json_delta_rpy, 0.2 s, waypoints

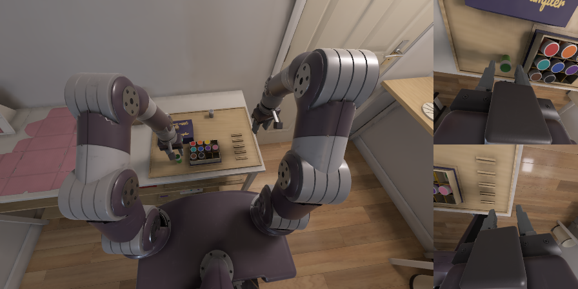R 404 -256 180, 1 1 -100, 28 -96 0, 44. L 384 134 83, 0 0 -100, -2 -100 0, 44. Base. Camera 10 -10 746, 51 -7 -86, -13 -99 0

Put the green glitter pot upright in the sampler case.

{"right": {"position": {"x": 0.2, "y": -0.1, "z": -0.1}}, "left": {"position": {"x": 0.1, "y": -0.2, "z": -1.6}, "rotation": {"roll": 0.2, "pitch": -0.2, "yaw": 0.2}}, "base": {"forward": 0.1, "left": 0.0, "turn_left": 0.0}}
